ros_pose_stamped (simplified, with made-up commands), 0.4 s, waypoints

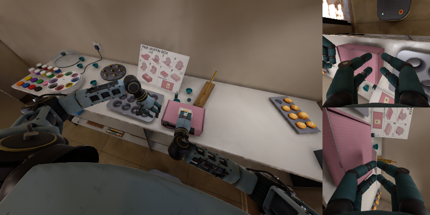R 441 -5 193, 91 0 -42, 42 0 91, 0, tips 18 -6 130, 19 7 130, -19 7 131, -19 -5 131. L 419 158 170, 2 -43 -90, 0 90 -43, 18, tips 19 18 132, 19 -17 131, -19 -17 131, -19 17 131. Base. Head 18 55. Camera 122 24 693, 54 18 -82, 31 -95 0
right_pose: {position: {x: 0.4415, y: -0.0053, z: 0.1931}, orientation: {x: 0.595, y: 0.597, z: 0.379, w: 0.381}}
right_gripper: {position: 0.0000}
right_thumb: {thumb_x: 0.0183, thumb_y: -0.0056, thumb_z: 0.1302}
right_index: {index_x: 0.0186, index_y: 0.0071, index_z: 0.1300}
right_middle: {middle_x: -0.0186, middle_y: 0.0067, middle_z: 0.1315}
right_ring: {ring_x: -0.0186, ring_y: -0.0054, ring_z: 0.1312}
left_pose: {position: {x: 0.4190, y: 0.1575, z: 0.1696}, orientation: {x: -0.003, y: 0.976, z: -0.219, w: 0.011}}
left_gripper: {position: 0.0182}
left_thumb: {thumb_x: 0.0187, thumb_y: 0.0176, thumb_z: 0.1315}
left_index: {index_x: 0.0186, index_y: -0.0167, index_z: 0.1312}
left_middle: {middle_x: -0.0186, middle_y: -0.0169, middle_z: 0.1311}
left_ring: {ring_x: -0.0186, ring_y: 0.0171, ring_z: 0.1310}
base: {forward: 0.0000, left: 0.0000, turn_left: 0.000}
head: {pan: 0.315, tilt: 0.959}

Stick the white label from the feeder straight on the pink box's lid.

right_pose: {position: {x: 0.4882, y: -0.0081, z: 0.1789}, orientation: {x: 0.595, y: 0.598, z: 0.379, w: 0.381}}
right_thumb: {thumb_x: 0.0183, thumb_y: -0.0023, thumb_z: 0.1288}
right_index: {index_x: 0.0186, index_y: 0.0003, index_z: 0.1265}
right_middle: {middle_x: -0.0186, middle_y: -0.0032, middle_z: 0.1267}
right_ring: {ring_x: -0.0186, ring_y: 0.0026, ring_z: 0.1277}
left_pose: {position: {x: 0.5488, y: 0.0728, z: 0.1516}, orientation: {x: 0.000, y: 0.950, z: -0.314, w: 0.011}}
left_gripper: {position: 0.0187}
left_index: {index_x: 0.0186, index_y: -0.0171, index_z: 0.1313}
left_middle: {middle_x: -0.0186, middle_y: -0.0172, middle_z: 0.1317}
left_ring: {ring_x: -0.0186, ring_y: 0.0172, ring_z: 0.1310}
